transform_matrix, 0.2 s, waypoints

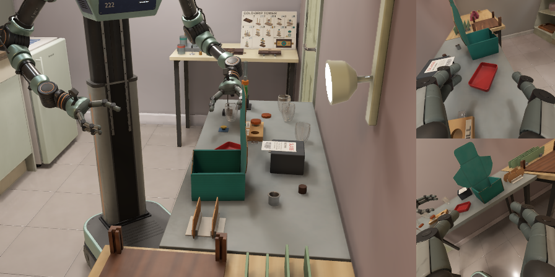R 370 -221 976, 81 53 -25, 44 -83 -35, 92, tips 0 -57 146, 12 52 147, -12 52 147. L 437 222 951, 67 -64 -39, -74 -64 -23, 93, tips 0 58 146, 12 -52 147, -12 -52 147. Base. Camera 1752 -726 1521, -77 50 -40, 55 83 -1
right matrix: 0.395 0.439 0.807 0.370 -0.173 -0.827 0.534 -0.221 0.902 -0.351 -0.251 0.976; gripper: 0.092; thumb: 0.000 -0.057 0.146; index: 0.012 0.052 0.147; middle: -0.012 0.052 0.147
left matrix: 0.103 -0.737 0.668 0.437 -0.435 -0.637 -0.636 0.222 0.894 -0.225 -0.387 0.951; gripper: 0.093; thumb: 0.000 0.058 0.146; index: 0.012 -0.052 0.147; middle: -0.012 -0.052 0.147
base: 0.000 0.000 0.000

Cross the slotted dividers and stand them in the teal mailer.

right matrix: 0.394 0.439 0.807 0.371 -0.173 -0.827 0.535 -0.220 0.902 -0.351 -0.250 0.976; gripper: 0.075; thumb: 0.000 -0.050 0.146; index: 0.012 0.040 0.147; middle: -0.012 0.040 0.147
left matrix: 0.128 -0.743 0.657 0.454 -0.442 -0.636 -0.633 0.197 0.888 -0.210 -0.410 0.942; gripper: 0.077; thumb: 0.000 0.051 0.146; index: 0.012 -0.041 0.147; middle: -0.012 -0.041 0.147
